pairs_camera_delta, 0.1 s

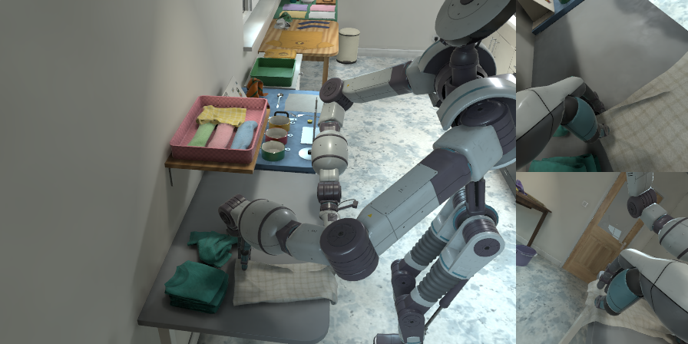R 264 306 1536, -6 100 7, -10 6 -99, 17, tips 21 40 153, 30 77 154, 6 77 154. L -46 315 1533, 1 98 20, -1 20 -98, 19, tips 21 -39 154, 30 -78 155, 6 -78 155. Base. Camera 1892, -1 -83 -56

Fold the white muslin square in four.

R: position x=+8 y=-4 z=+5 grip=+1 thumb thumb_x=+0 thumb_y=-1 thumb_z=+0 index index_x=+0 index_y=+1 index_z=+0 middle middle_x=+0 middle_y=+1 middle_z=+0 | L: position x=-2 y=-6 z=+6 rotation rx=+0.0 ry=+0.0 rz=+0.1 grip=-3 thumb thumb_x=+0 thumb_y=+0 thumb_z=-1 index index_x=+0 index_y=+1 index_z=+0 middle middle_x=+0 middle_y=+1 middle_z=+0 | base forward=+0 left=+0 turn_left=+0.0
